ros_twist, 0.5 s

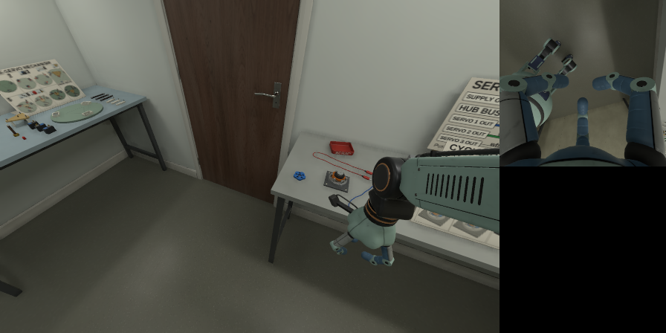R 323 -13 141, -1 -1 -100, 33 -94 1, 37, tips 0 -31 134, 21 12 133, -21 12 133. Base. Camera 61 221 625, 74 10 -66, 13 -99 0

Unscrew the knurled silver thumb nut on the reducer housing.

twist: {linear: {x: 0.055, y: 0.210, z: -0.073}, angular: {x: 0.00, y: 0.00, z: -1.85}}
gripper: {position: 0.029}
thumb: {thumb_x: 0.000, thumb_y: 0.009, thumb_z: 0.001}
index: {index_x: 0.000, index_y: -0.002, index_z: -0.001}
middle: {middle_x: 0.000, middle_y: -0.002, middle_z: 0.000}
cmd_vel: {linear: {x: 0.000, y: 0.000}, angular: {z: 0.000}}
